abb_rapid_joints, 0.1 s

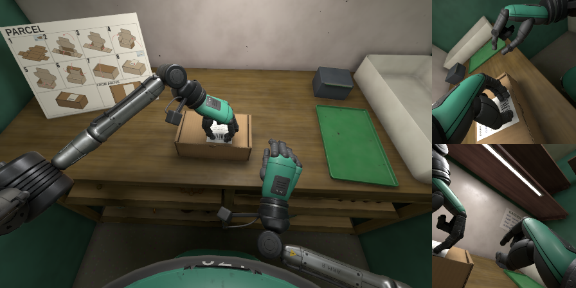R joints 8 42 -68 120 -87 -83 112, 392 -116 132, 93 -5 -38, 36 -22 91, 5, tips 15 32 124, 16 61 126, 7 44 75, -10 40 66, -22 39 60. L joints 45 28 -47 95 74 -76 -45, 452 15 93, 1 -2 -100, 0 100 -2, 26, tips 15 -27 124, 23 -67 125, 6 -68 126, -10 -40 66, -21 -39 60. Torso joints 295. Base. Head 3 50. Camera 106 4 540, 58 4 -81, 6 -100 0
T_ROB_R: MoveAbsJ [8.0,42.3,-68.3,120.2,-87.2,-83.2,111.9], vmax, fine, tool0;
T_ROB_R: g_MoveTo 5.1;
T_ROB_R: Set_thumb [15.2,32.5,124.4];
T_ROB_R: Set_index [15.8,61.3,125.8];
T_ROB_R: Set_middle [6.7,43.8,74.6];
T_ROB_R: Set_ring [-9.7,40.0,66.2];
T_ROB_R: Set_little [-21.6,39.2,59.6];
T_ROB_L: MoveAbsJ [45.2,27.6,-47.5,94.5,74.5,-75.9,-45.3], vmax, fine, tool0;
T_ROB_L: g_MoveTo 25.5;
T_ROB_L: Set_thumb [14.9,-26.8,124.1];
T_ROB_L: Set_index [23.3,-66.9,125.5];
T_ROB_L: Set_middle [6.1,-67.8,125.6];
T_ROB_L: Set_ring [-9.7,-39.8,66.4];
T_ROB_L: Set_little [-21.5,-39.3,59.5];
Set_torso [295.2];
Set_base [0.0,0.0,0.0];
Set_head [3.2,50.4];

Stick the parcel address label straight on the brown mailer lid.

T_ROB_R: MoveAbsJ [8.0,42.3,-68.4,120.4,-87.4,-83.3,111.7], vmax, fine, tool0;
T_ROB_R: g_MoveTo 5.0;
T_ROB_R: Set_thumb [15.2,33.0,123.9];
T_ROB_R: Set_index [15.6,61.5,125.7];
T_ROB_R: Set_middle [6.6,43.9,74.1];
T_ROB_R: Set_ring [-9.7,40.0,66.0];
T_ROB_R: Set_little [-21.5,39.2,59.7];
T_ROB_L: MoveAbsJ [45.5,30.4,-45.1,96.7,77.2,-77.8,-45.7], vmax, fine, tool0;
T_ROB_L: g_MoveTo 51.9;
T_ROB_L: Set_thumb [14.9,-10.8,124.1];
T_ROB_L: Set_index [23.3,-78.9,125.5];
T_ROB_L: Set_middle [6.1,-81.8,124.6];
T_ROB_L: Set_ring [-9.7,-39.8,66.6];
T_ROB_L: Set_little [-21.1,-39.4,59.2];
Set_base [0.1,-0.1,0.0];
